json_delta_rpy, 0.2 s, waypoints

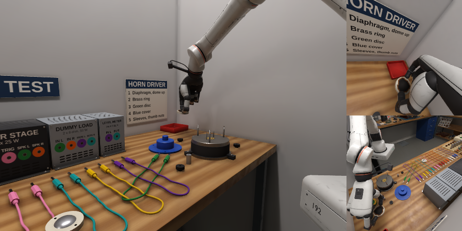R 411 -670 923, 9 0 -100, 12 -99 1, 31, tips 23 30 158, 23 101 158, 9 64 89, -14 60 80, -31 59 73. Base. Camera 422 260 1038, 4 -99 -14, -100 -4 0

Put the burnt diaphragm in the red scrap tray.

{"arm": {"position": {"x": 18.6, "y": -49.0, "z": -7.2}, "rotation": {"roll": -3.0, "pitch": -2.0, "yaw": -3.4}, "grip": 0.11, "thumb": {"thumb_x": 0.5, "thumb_y": 5.1, "thumb_z": -1.5}, "index": {"index_x": 0.7, "index_y": -3.8, "index_z": -1.5}, "middle": {"middle_x": 0.0, "middle_y": 0.0, "middle_z": -0.1}, "ring": {"ring_x": -0.2, "ring_y": 0.3, "ring_z": -0.4}, "little": {"little_x": 0.5, "little_y": 0.0, "little_z": 0.0}}, "base": {"forward": 0.0, "left": 0.1, "turn_left": 0.0}}
